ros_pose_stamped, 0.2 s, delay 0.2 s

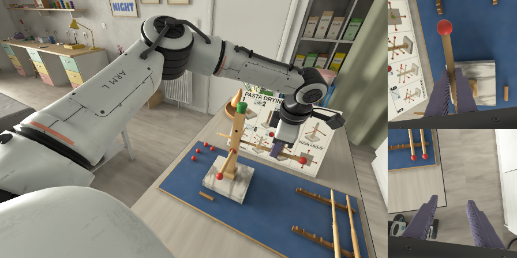R 393 -290 343, 24 0 -97, 0 -100 0, 54. L 613 169 234, 24 11 -96, -93 -27 -26, 12. Base. Head 45 36. Camera 132 62 625, 57 57 -59, 71 -71 0
right_pose: {position: {x: 0.3932, y: -0.2899, z: 0.3429}, orientation: {x: -0.993, y: 0.001, z: -0.122, w: 0.001}}
right_gripper: {position: 0.0540}
left_pose: {position: {x: 0.6128, y: 0.1689, z: 0.2337}, orientation: {x: -0.793, y: 0.595, z: -0.065, w: 0.116}}
left_gripper: {position: 0.0118}
base: {forward: 0.0000, left: 0.0000, turn_left: 0.000}
head: {pan: 0.787, tilt: 0.627}

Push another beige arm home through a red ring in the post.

right_pose: {position: {x: 0.3932, y: -0.2899, z: 0.3430}, orientation: {x: -0.993, y: 0.001, z: -0.122, w: 0.001}}
left_pose: {position: {x: 0.5995, y: 0.2172, z: 0.2340}, orientation: {x: -0.793, y: 0.594, z: -0.063, w: 0.116}}
left_gripper: {position: 0.0000}
base: {forward: -0.0001, left: 0.0000, turn_left: 0.000}
head: {pan: 0.788, tilt: 0.629}
